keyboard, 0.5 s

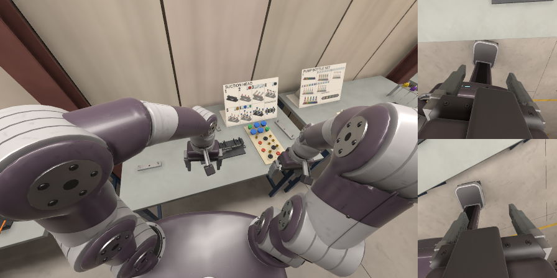R 296 548 271, 0 100 0, 100 0 5, 94. L -18 490 271, 0 100 0, 100 0 5, 94. Base. Camera 837, 0 78 63, 100 0 0

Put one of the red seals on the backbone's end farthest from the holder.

R> d1 w1 L> w2 B 134 -41 6.4
